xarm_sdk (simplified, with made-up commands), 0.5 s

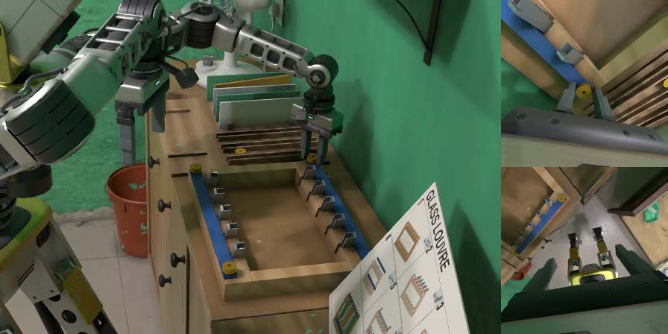R 278 -24 326, 0 0 -100, 0 -100 0, 110. L 468 489 69, 0 0 -100, -90 43 0, 33. Base. Camera 742 -1078 941, -22 84 -50, 96 28 5
right.set_servo_cartesian([278.0, -24.3, 326.2, 180.0, 0.0, 0.0])
right.set_gripper_position(850)
left.set_servo_cartesian([468.4, 489.0, 69.4, 179.8, 0.1, -115.3])
left.set_gripper_position(253)
base.move(0.0, 0.0, 0.0)

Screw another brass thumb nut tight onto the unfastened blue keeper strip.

right.set_servo_cartesian([278.1, -24.3, 326.0, 180.0, 0.0, 0.0])
left.set_servo_cartesian([469.1, 489.6, 71.4, 179.8, 0.1, -47.7])
